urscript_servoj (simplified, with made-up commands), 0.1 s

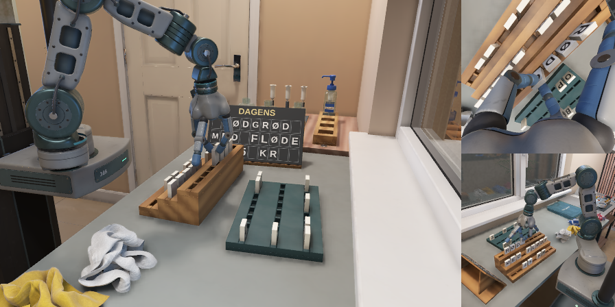R joints 54 -87 10 113 -4 48 41, 467 84 141, 9 12 -99, 99 -10 8, 6, tips 0 -12 157, 126 0 136, 0 13 158, -126 0 136. Torso joints 525. Base. Camera 718 -806 449, -21 92 -33, 97 23 1
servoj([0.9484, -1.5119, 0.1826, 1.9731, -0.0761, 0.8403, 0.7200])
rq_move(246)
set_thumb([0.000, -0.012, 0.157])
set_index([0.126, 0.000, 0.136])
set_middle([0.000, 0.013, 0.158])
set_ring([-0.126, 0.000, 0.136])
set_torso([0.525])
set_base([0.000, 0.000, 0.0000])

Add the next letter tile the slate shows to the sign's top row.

servoj([0.9543, -1.5137, 0.1847, 1.9827, -0.0767, 0.8244, 0.7128])
rq_move(255)
set_thumb([0.000, -0.005, 0.153])
set_middle([0.000, 0.003, 0.154])
set_base([0.000, 0.000, 0.0003])
